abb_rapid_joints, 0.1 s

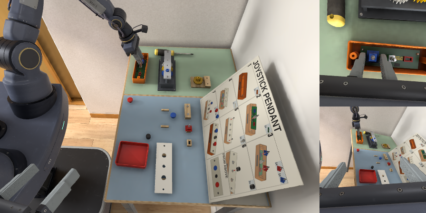R joints 35 -6 1 125 53 81 27, 330 -191 1121, 32 89 -32, 90 -18 40, 110. L joints 66 33 33 107 130 -22 -5, 429 458 836, 36 -1 -93, -3 -100 0, 30. Torso joints 514. Base. Camera 543 -302 1524, -1 57 -82, 100 4 1
T_ROB_R: MoveAbsJ [34.7,-5.8,0.6,124.7,52.6,80.5,27.1], vmax, fine, tool0;
T_ROB_R: g_MoveTo 110.0;
T_ROB_L: MoveAbsJ [66.2,33.0,33.0,107.1,130.5,-21.8,-4.7], vmax, fine, tool0;
T_ROB_L: g_MoveTo 29.7;
Set_torso [513.7];
Set_base [0.0,0.0,0.0];

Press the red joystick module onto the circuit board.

T_ROB_R: MoveAbsJ [34.8,-5.7,0.6,124.7,52.6,80.5,27.0], vmax, fine, tool0;
T_ROB_L: MoveAbsJ [67.4,31.0,35.5,107.3,132.6,-24.0,-5.9], vmax, fine, tool0;
Set_base [0.2,0.0,0.0];
